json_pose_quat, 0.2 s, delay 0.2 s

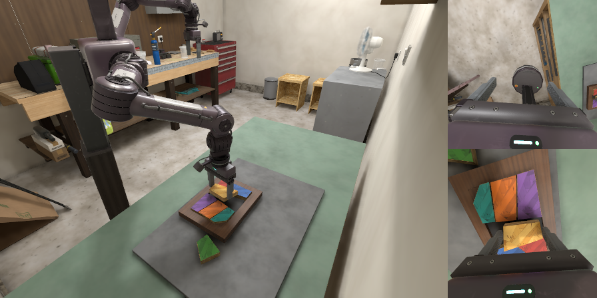R 224 -551 76, 0 0 -100, -21 98 0, 84. L 495 130 434, 0 0 -100, 0 -100 0, 110. Base. Camera -109 -1083 638, 47 71 -53, 83 -55 -1
{"right": {"position": [0.224, -0.551, 0.076], "rotation": [0.000, 0.104, -0.995, 0.000], "gripper": 0.084}, "left": {"position": [0.495, 0.130, 0.434], "rotation": [0.001, -1.000, 0.000, 0.001], "gripper": 0.110}, "base": [0.000, 0.000, 0.000]}

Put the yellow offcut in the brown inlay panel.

{"right": {"position": [0.224, -0.551, 0.074], "gripper": 0.074}, "left": {"rotation": [0.000, -1.000, 0.000, 0.000]}}
